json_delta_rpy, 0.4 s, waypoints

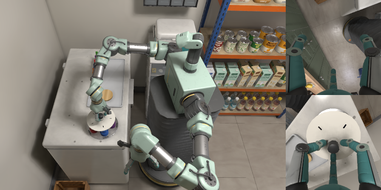R 522 -21 126, 0 0 -100, 99 16 0, 44, tips 0 -30 146, 26 15 146, -26 15 146. L 359 362 289, 0 0 -100, 0 -100 0, 142, tips 0 82 147, 71 -41 147, -71 -41 147. Base. Camera 455 731 1275, -15 -59 -79, -98 21 3

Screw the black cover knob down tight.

{"right": {"position": {"x": 0.5, "y": 0.4, "z": -3.3}, "rotation": {"roll": -0.1, "pitch": 0.1, "yaw": -6.1}, "grip": 0.08, "thumb": {"thumb_x": 0.0, "thumb_y": 23.7, "thumb_z": -8.3}, "index": {"index_x": -27.2, "index_y": -15.9, "index_z": -12.7}, "middle": {"middle_x": 27.2, "middle_y": -15.8, "middle_z": -12.7}}, "left": {"position": {"x": 0.2, "y": -0.1, "z": 0.0}, "rotation": {"roll": 0.0, "pitch": -0.1, "yaw": 0.0}}, "base": {"forward": 0.1, "left": 0.0, "turn_left": 0.0}}
